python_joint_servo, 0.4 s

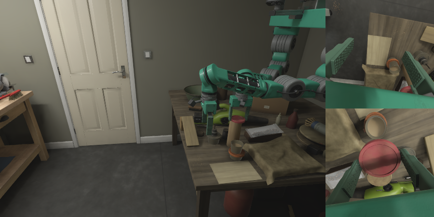R joints -44 -7 72 41 130 135 -96, 369 123 242, 0 -1 -100, 100 -1 0, 81. L joints 9 23 58 26 128 138 119, 593 325 317, 0 0 -100, 0 -100 0, 104. Torso joints 551. Base. Camera 770 1096 771, 3 -91 -42, -100 -2 -3
right.servo_j([-0.773, -0.117, 1.250, 0.712, 2.262, 2.351, -1.667])
right.gripper.move(0.081)
left.servo_j([0.149, 0.410, 1.015, 0.458, 2.226, 2.406, 2.077])
left.gripper.move(0.104)
torso.move(0.551)
base.move(0.000, 0.000, 0.000)

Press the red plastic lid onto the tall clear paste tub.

right.servo_j([-0.822, -0.076, 1.086, 0.741, 2.375, 2.177, -1.513])
right.gripper.move(0.067)
